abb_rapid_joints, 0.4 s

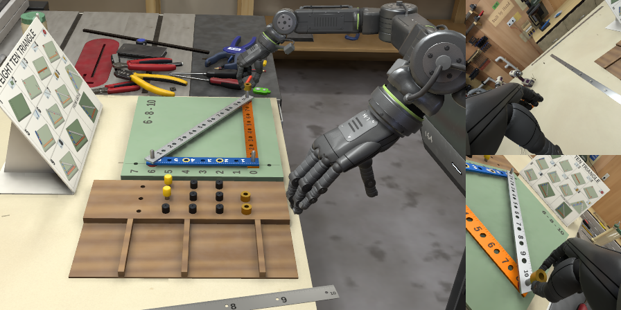R joints 113 108 -117 88 98 -50 -25, 377 -611 82, 0 0 -100, 100 3 0, 7, tips 13 27 104, 13 55 105, 6 38 53, -8 35 48, -18 35 43. L joints 162 63 -132 106 102 -76 36, 471 318 394, 0 0 -100, -100 0 0, 81, tips 13 10 103, 18 -89 104, 3 -90 105, -11 -90 102, -24 -88 86. Torso joints 769. Base. Camera 710 879 829, -16 -82 -54, -98 17 3
T_ROB_R: MoveAbsJ [113.3,108.0,-117.3,88.4,98.1,-50.2,-25.3], vmax, fine, tool0;
T_ROB_R: g_MoveTo 6.8;
T_ROB_R: Set_thumb [12.8,26.9,103.9];
T_ROB_R: Set_index [13.0,55.0,105.1];
T_ROB_R: Set_middle [5.7,37.7,52.5];
T_ROB_R: Set_ring [-8.4,34.9,47.6];
T_ROB_R: Set_little [-18.1,35.0,42.8];
T_ROB_L: MoveAbsJ [162.0,63.4,-132.3,106.2,101.9,-76.4,35.8], vmax, fine, tool0;
T_ROB_L: g_MoveTo 80.6;
T_ROB_L: Set_thumb [12.6,10.4,103.3];
T_ROB_L: Set_index [17.7,-89.1,104.2];
T_ROB_L: Set_middle [3.4,-89.6,105.2];
T_ROB_L: Set_ring [-10.5,-90.1,102.1];
T_ROB_L: Set_little [-23.7,-87.9,85.7];
Set_torso [768.9];
Set_base [0.0,0.0,0.0];

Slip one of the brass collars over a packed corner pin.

T_ROB_R: MoveAbsJ [113.0,107.7,-119.3,87.9,98.9,-47.9,-26.1], vmax, fine, tool0;
T_ROB_R: g_MoveTo 0.0;
T_ROB_R: Set_thumb [13.6,37.4,100.5];
T_ROB_R: Set_index [14.1,44.2,102.1];
T_ROB_R: Set_ring [-8.8,34.4,48.3];
T_ROB_R: Set_little [-17.6,34.3,43.4];
Set_base [0.2,-0.1,0.0];
